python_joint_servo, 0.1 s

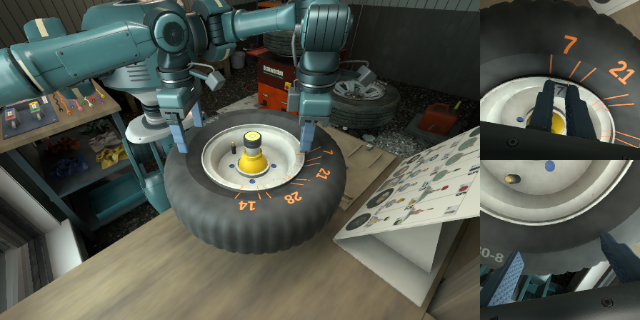R joints 99 23 -85 113 -78 95 -135, 356 -34 241, 0 0 -100, 71 -70 0, 90. L joints 101 29 -93 78 -81 94 -85, 535 146 238, 0 0 -100, 71 -70 0, 14. Torso joints 435. Base. Camera 780 -166 526, -64 39 -66, 56 83 -6
right.servo_j([1.735, 0.406, -1.479, 1.966, -1.367, 1.653, -2.359])
right.gripper.move(0.090)
left.servo_j([1.763, 0.501, -1.630, 1.366, -1.413, 1.640, -1.480])
left.gripper.move(0.014)
torso.move(0.435)
base.move(0.000, 0.000, 0.000)

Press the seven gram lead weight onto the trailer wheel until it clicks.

right.servo_j([1.728, 0.407, -1.484, 1.970, -1.376, 1.648, -2.357])
left.servo_j([1.749, 0.506, -1.635, 1.381, -1.422, 1.625, -1.468])
left.gripper.move(0.009)
